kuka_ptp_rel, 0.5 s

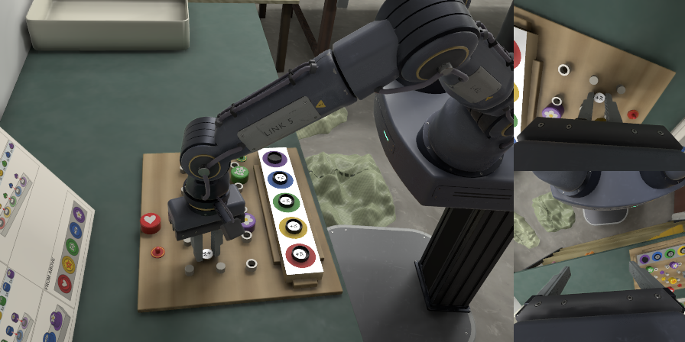R joints -14 7 28 107 -18 81 46, 312 -84 306, 0 0 -100, 0 100 0, 110. L joints 23 47 6 77 -30 53 -67, 537 379 27, 0 0 -100, 91 42 0, 20. Torso joints 528. Base. Camera 491 890 679, -4 -74 -67, -100 -2 7

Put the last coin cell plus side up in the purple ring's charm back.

L: PTP_REL {A1 -7.43, A2 -5.26, A3 -5.68, A4 7.40, A5 4.34, A6 -1.87, A7 26.69}
L: GRIP(16.8)
